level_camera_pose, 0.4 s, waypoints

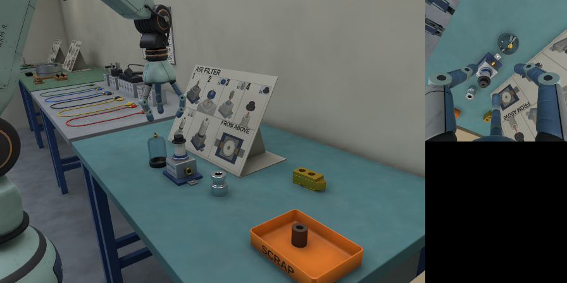R -156 258 941, 0 100 0, 68 0 74, 74, tips 0 -45 146, 39 22 147, -39 22 146. Base. Camera 439, -2 35 94, 100 6 0
R461564485500600500568500574074t500500500i500500500m500500500 B500500500

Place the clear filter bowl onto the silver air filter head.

R456564491500600501490499599074m499501500
